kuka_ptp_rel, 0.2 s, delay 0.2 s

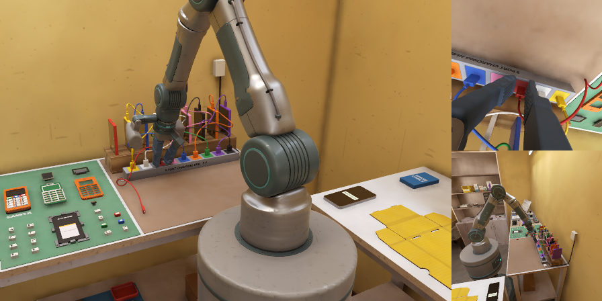R joints -29 31 119 8 12 -1, 509 270 46, 27 18 -95, -40 92 6, 21. Torso joints 171. Base. Camera -764 212 622, 91 -11 -39, -11 -99 3

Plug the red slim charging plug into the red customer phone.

PTP_REL {A1 -0.13, A2 -0.64, A3 0.72, A4 -0.11, A5 -0.09, A6 0.23}
